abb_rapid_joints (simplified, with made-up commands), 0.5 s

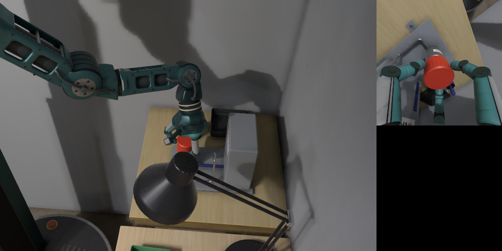R joints -36 35 50 -28 -84 -89, 482 263 904, -13 16 -98, -59 78 21, 56, tips 0 -40 152, 30 17 153, -30 18 152. Torso joints 832. Base. Camera 686 -498 1804, -18 67 -72, 96 28 3
MoveAbsJ [-35.7,34.5,49.8,-28.2,-84.3,-88.7], v10, fine, tool0;
g_MoveTo 56.3;
Set_thumb [0.0,-40.0,152.4];
Set_index [29.6,17.1,152.8];
Set_middle [-30.4,17.6,152.4];
Set_torso [831.7];
Set_base [0.0,0.0,0.0];

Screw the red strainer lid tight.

MoveAbsJ [-35.0,39.2,40.7,-19.8,-100.0,-45.0], v80, fine, tool0;
g_MoveTo 35.7;
Set_thumb [0.0,-3.1,137.1];
Set_index [-11.5,-6.6,125.3];
Set_middle [10.9,-5.6,125.7];
Set_base [0.1,0.0,0.0];
